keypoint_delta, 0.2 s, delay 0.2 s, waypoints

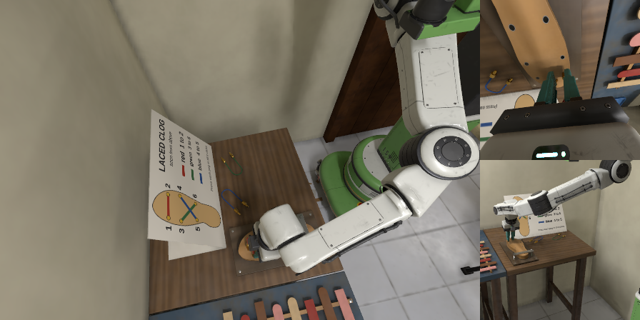R -1 721 134, -24 97 -5, 19 0 -98, 19. Base. Camera 790, -6 85 53, 100 7 0

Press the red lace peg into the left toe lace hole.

R530476526471494482486489466 B499499500
